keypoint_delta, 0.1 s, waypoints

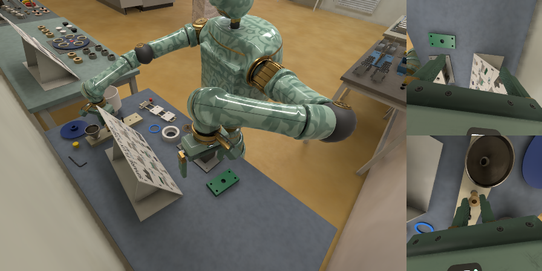R -443 720 728, -1 100 0, -97 -1 24, 22. L 31 464 325, 0 100 -1, -86 0 -51, 110. Base. Camera 792, 5 73 69, 100 -7 0

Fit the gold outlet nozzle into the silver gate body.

R500400500480499505523500494 L500500500499500501501500497 B500500500
